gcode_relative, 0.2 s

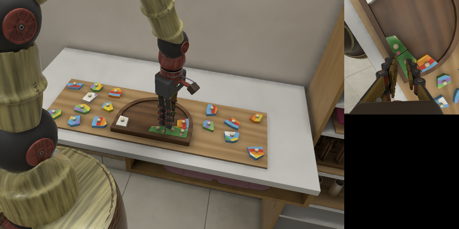R 473 -102 87, 0 0 -100, 98 -18 0, 19. Base. Camera -235 -397 792, 69 28 -67, 42 -91 5

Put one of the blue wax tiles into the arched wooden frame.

G91 G1 X10.2 Y-47.4 Z1.7 A0.4 B0.3 C-12.5 S26.6
